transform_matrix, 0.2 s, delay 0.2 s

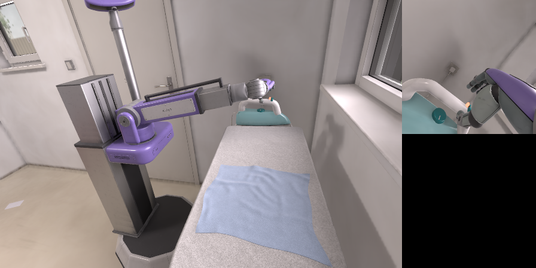R 653 248 1034, 12 61 -78, 15 77 62, 55, tips 15 13 122, 21 83 123, 4 82 123, -13 83 119, -27 84 106. Camera 670 -768 1337, -31 84 -44, 95 29 -12
matrix: -0.981 0.151 0.120 0.653 0.193 0.769 0.610 0.248 0.000 0.622 -0.783 1.034; gripper: 0.055; thumb: 0.015 0.013 0.122; index: 0.021 0.083 0.123; middle: 0.004 0.082 0.123; ring: -0.013 0.083 0.119; little: -0.027 0.084 0.106

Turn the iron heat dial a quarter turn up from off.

matrix: -0.968 0.204 0.149 0.658 0.253 0.774 0.581 0.210 0.004 0.600 -0.800 1.096; thumb: 0.015 0.013 0.121; middle: 0.005 0.082 0.123; little: -0.027 0.084 0.105
